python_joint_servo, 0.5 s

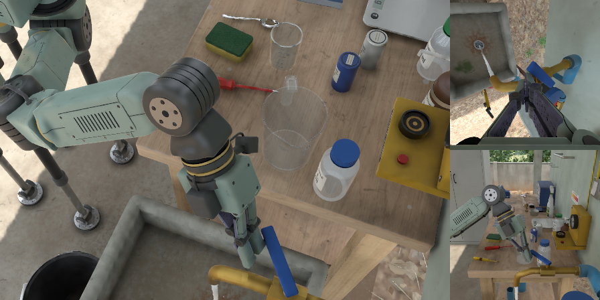R joints 68 113 -61 63 -100 96 -84, 785 -378 237, 47 -32 -82, 85 -7 52, 0. Torso joints 531. Camera 826 -581 907, -16 44 -88, 94 35 0
arm.servo_j([1.187, 1.974, -1.065, 1.106, -1.752, 1.677, -1.459])
arm.gripper.move(0.000)
torso.move(0.531)

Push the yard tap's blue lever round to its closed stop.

arm.servo_j([1.111, 1.990, -1.095, 1.048, -1.764, 1.666, -1.448])
